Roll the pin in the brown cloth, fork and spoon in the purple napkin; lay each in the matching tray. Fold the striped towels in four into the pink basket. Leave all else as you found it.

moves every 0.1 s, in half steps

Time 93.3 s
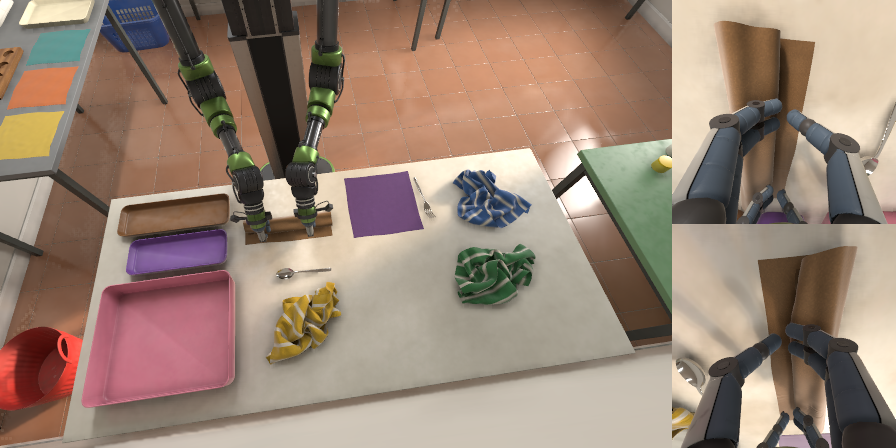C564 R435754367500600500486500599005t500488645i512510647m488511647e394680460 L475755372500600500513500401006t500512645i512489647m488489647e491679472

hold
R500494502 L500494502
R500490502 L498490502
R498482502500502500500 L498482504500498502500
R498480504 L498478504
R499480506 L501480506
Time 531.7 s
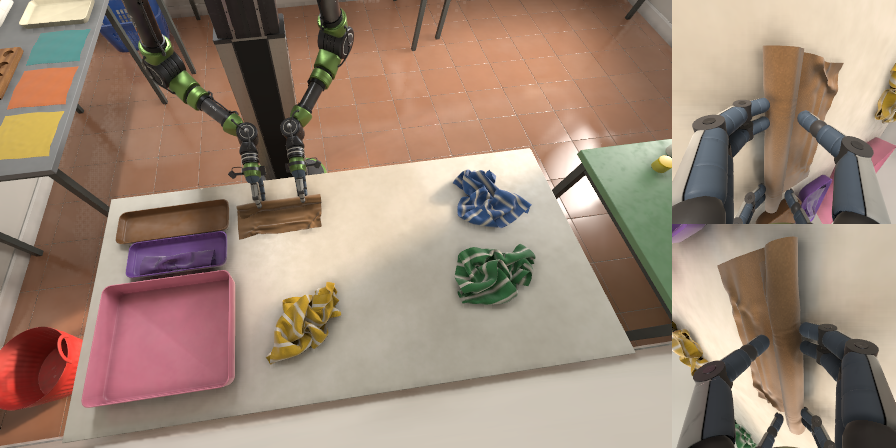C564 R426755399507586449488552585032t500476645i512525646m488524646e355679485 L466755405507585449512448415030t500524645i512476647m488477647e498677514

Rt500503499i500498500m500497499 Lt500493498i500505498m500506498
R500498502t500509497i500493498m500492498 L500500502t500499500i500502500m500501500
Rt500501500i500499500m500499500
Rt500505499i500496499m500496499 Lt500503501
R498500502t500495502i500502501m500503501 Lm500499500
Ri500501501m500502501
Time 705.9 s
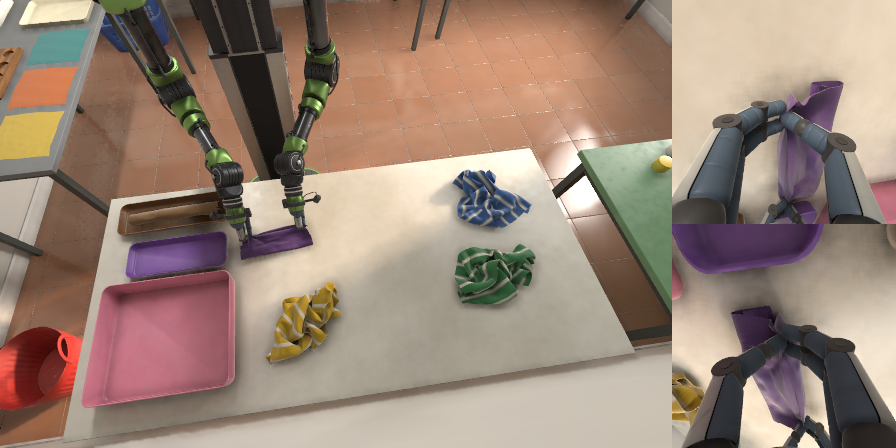C564 R419754364503598481486520597000t500494642i512506645m488507645e368681461 L465756376503598481514481403000t500505642i512494645m488494644e487681482

R495518514 L497514514498500500500
R497516512 L497510512
R499512508 L497508508
R499506506
hold
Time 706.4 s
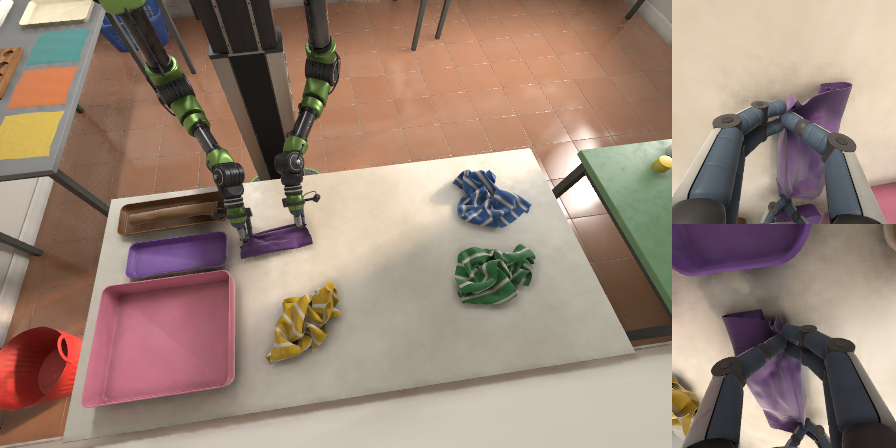C564 R418757366503598481486520597000t500494642i512506645m488507645e367681462 L465758378503598481514480403000t500505642i512494645m488494644e488680484

hold
L500498502
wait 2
R498500504 L500500504
R499500506 L499500506
R497502510502500500500 L497500510502500500500
R497502512 L497500514
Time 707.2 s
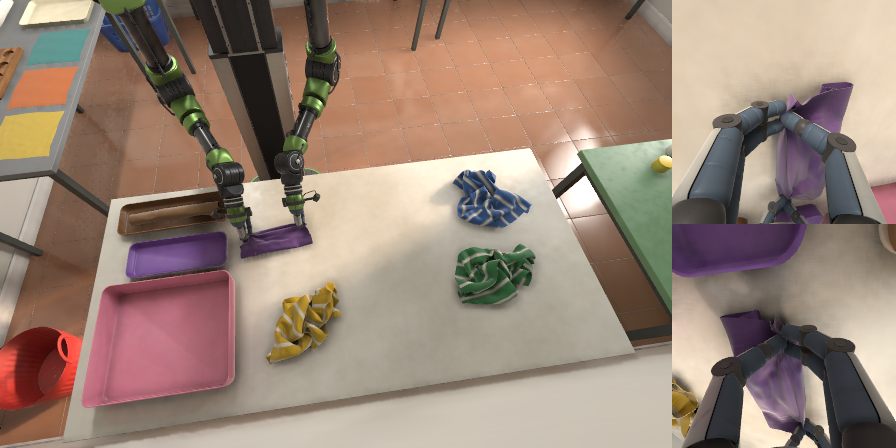C564 R418758367503598481486519597000t500494642i512506645m488507645e367681463 L465758379503598481514481403000t500505642i512494645m488494644e488680484

R495502514504500500500 L496502518504500500500
R495502516 L496502518504500500500
R495502516504500500500 L496502518504500502500
R497502516504500502500 L498500518504500502500
R497502512 L497500516
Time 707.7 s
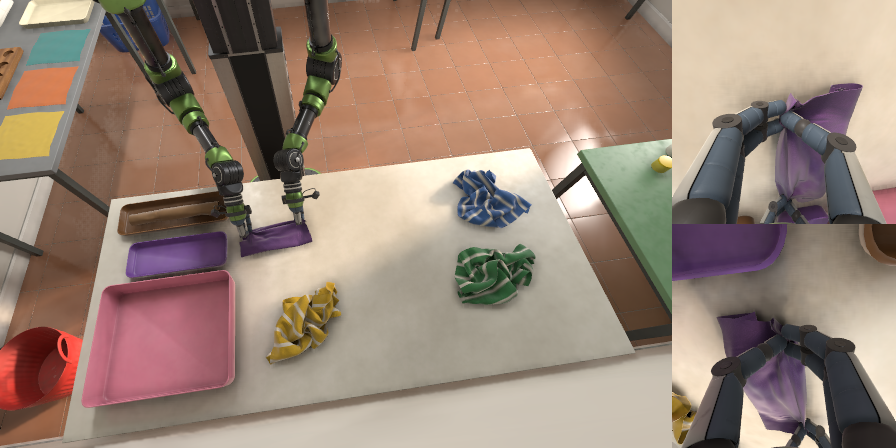C564 R417758370502599484486516598000t500494642i512506645m488507645e366681464 L464759382502599484514484402000t500505642i512494645m488494644e489680485

R497502510 L497500512502500500500
R499500506502500500500
hold
L500500502
hold
hold
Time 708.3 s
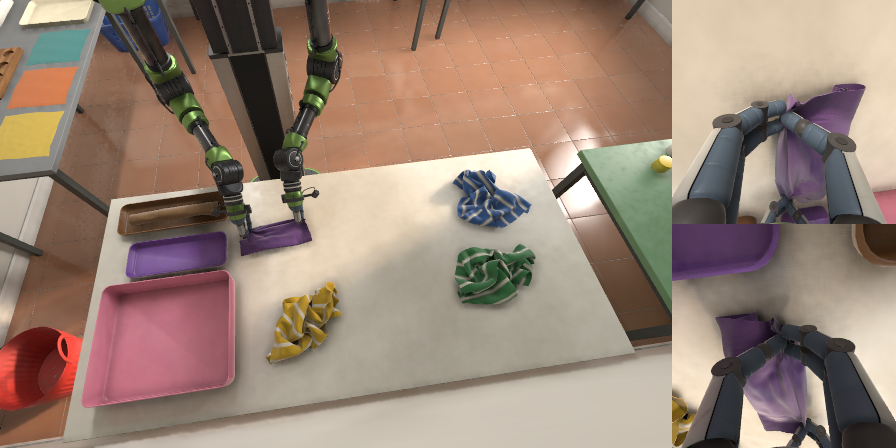C564 R417758371502599485486515598000t500494642i512506645m488507645e366681464 L464759383502599485514484402000t500505642i512494645m488494645e489680486

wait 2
R498500502t500507497i500494497m500494497 Lt500493497i500506498m500506498
Rt500501500i500499500m500498500 Lt500499500i500501500m500502500
Rt500493502i500506501m500505501 Lt500507502i500494501m500494501
Rt500490503i500508502m500507502 L500500502502500500500t500510503i500492502m500492502
Rt500487503i500512502m500511502 Lt500514503i500488502m500488502
R500498502502500500500t500492502i500508501m500508501 L500498502502500500500t500509502i500492501m500492501
R500494504t500493500i500507500m500507500 L498494504504500500500t500507500i500493500m500493500
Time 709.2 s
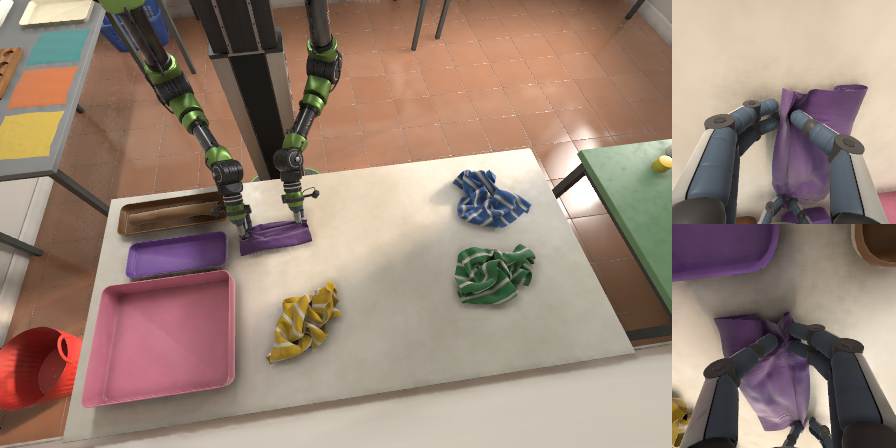C564 R417759371502599485486515598016t500483646i512516647m488515647e366681464 L464759383502599486514485402017t500518646i512484647m488484647e489680486

R500490504504500502500 L498490504t500503500
R498486504506500501500t500495500i500505500m500505500 L498486504506500501500t500504500i500495500m500495500
R500482502506500501500 L500482502506500501500i500497500
R502476500506500499500t500495500i500505500m500506500 L500478500506500501500t500504500i500496500m500496500
R502472498506500501500m500504500 L500474496506500501500t500503500i500497500m500497500
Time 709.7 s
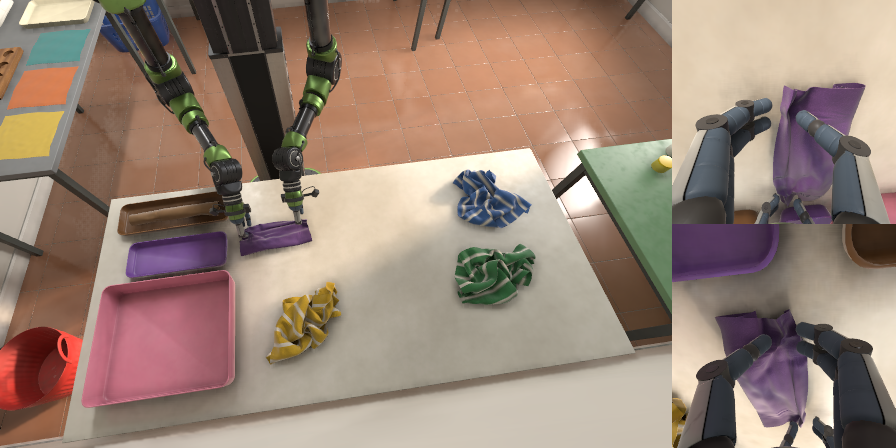C564 R417756371502599489486512598027t500477645i512522647m488521647e366681464 L464757384502599489514489402027t500522646i512479647m488478647e489680485

R504468498506500501500t500495500i500505500m500506500 L497472494506500501500t500504500i500496500m500496500
R504466496506500501500t500496500i500504500 L499470492506500501500
R505470493506500501500t500495500i500506500m500505500 L499472490506500499500t500505500i500496500m500496500
R507474491506500501500t500496500m500504500 L499474488506500499500m500497500
R509480487506500501500t500495500i500506500m500505500 L499478484506500499500t500505500i500495500m500495500
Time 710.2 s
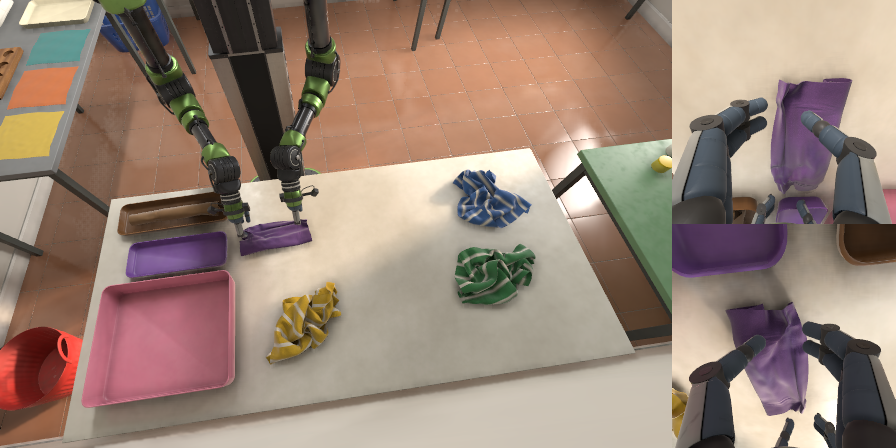C564 R418750370501600493486507599042t500470645i512529647m488529647e368681462 L463751382501600494514494401038t500528646i512473647m488473647e487680483

R511484483506500499500t500496500i500504500m500504500 L498482478506500501500
R514488475506500499500t500494500i500505500m500506500 L499486470506500501500t500504500i500495500m500495500
R517492466t500496500m500504500 L499490462
R520492458504500502500t500495500i500505500m500505500 L498492454504500500500t500505500i500495500m500495500
R522494456504500502500i500504500m500504500 L497494448504500500500m500497500
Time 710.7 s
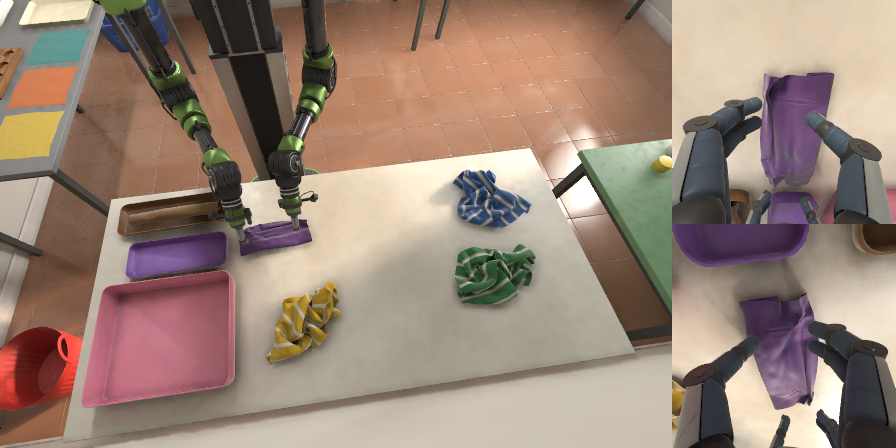C564 R421747364501600497486503599054t500464645i512535647m488535647e372682455 L463748375500600498515498401049t500534646i512468647m488467647e485681476

R522496458504500502500t500496500i500504500m500504500 L497494450504500500500i500496500m500497500
R517496464 L500496460t500502500i500498500m500498500
R512498477502500500500 L500496474502500502500
R505498490
L500498496
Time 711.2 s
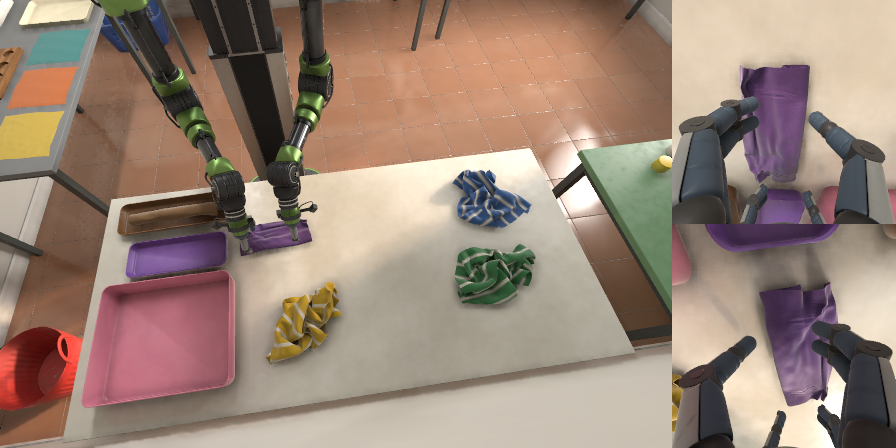C564 R424747357500600500486500599061t500460645i512538647m488539647e377681448 L463747367500600500515500401055t500537646i512465647m488465647e482682467

hold
hold
R500498500
R500500500 Lt500499500i500501500m500501500
R500504500 L500502500
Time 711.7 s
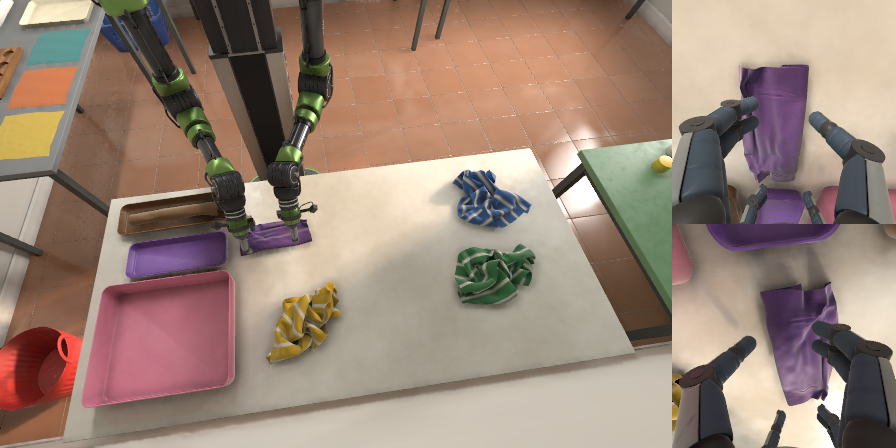C564 R424747357500600500486500599061t500460645i512539647m488539647e377681448 L463747367500600500514500401055t500537646i512465647m488464647e482682467

R500508502 L500508498
R502516502 L499514494t500495499i500503499m500503499
R502522502 L501520490t500497500i500503500m500503500
R504526502 L501526490t500495499i500504500m500504500
R502530502 L501528490t500499500i500502500m500502500
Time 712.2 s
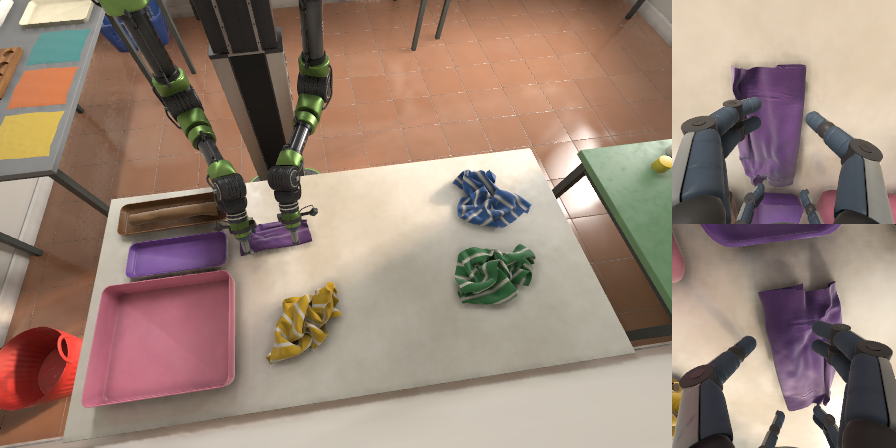C564 R425751357500600500486500599061t500460645i512539647m488539647e377681447 L463751365500600500514500401048t500533645i512468646m488468646e482682465

R502530502 L502530496500500498500t500496500i500502500m500502500
R500530502 L500530498t500500501i500501500m500501500
R500530502 L500528500i500500501
R500528502 L500528502t500502500
R500524502 L500522502
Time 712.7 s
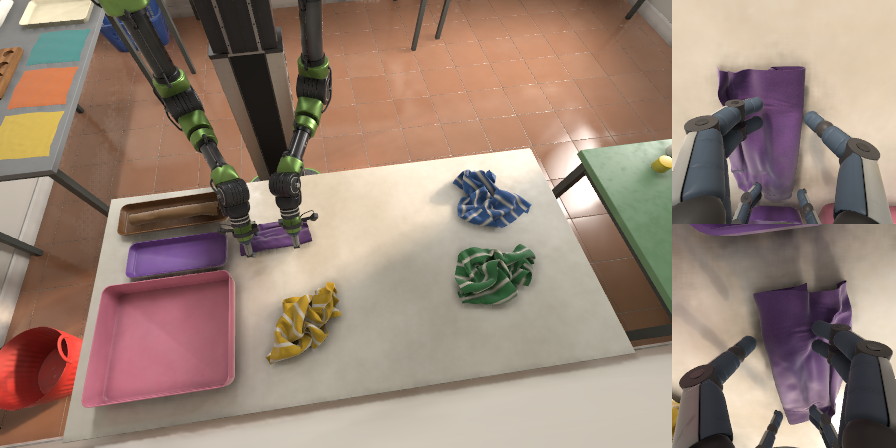C564 R425757357500600500486500599061t500460645i512539647m488539647e378681446 L463757364501600500514500401046t500532646i512469647m488469646e481681463

R500518500 L500516502
Li500500499m500499500
L500504502
hold
hold
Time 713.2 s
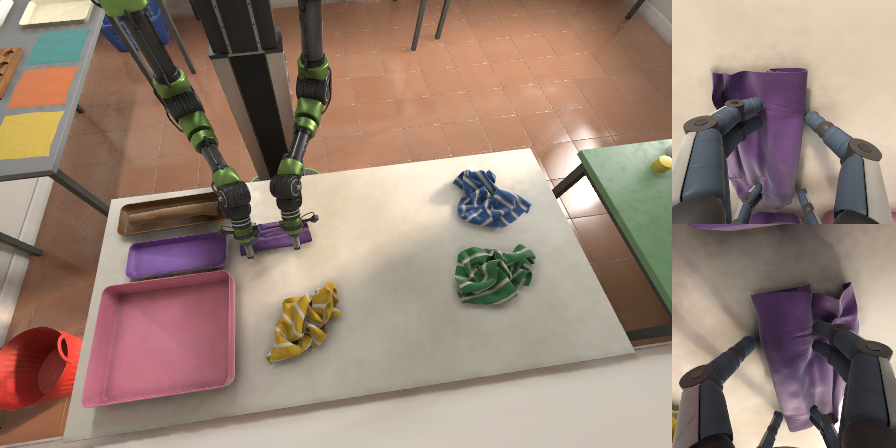C564 R425760357500600500485500599062t500460645i512539647m488539647e379681445 L463760364501600500514500401047t500533645i512469646m488469646e481681462

hold
Lt500498500i500502500m500502500
Rt500504500i500497500m500497500 Lt500497500
Rt500503500 Li500503500m500503500
Ri500498500m500498500 Lt500497500
Rt500507499i500494499m500494499 Lt500493498i500506499m500506499
R498500502502500500500t500505500i500495500m500495500 L500498500502500502500t500488497i500509498m500509498
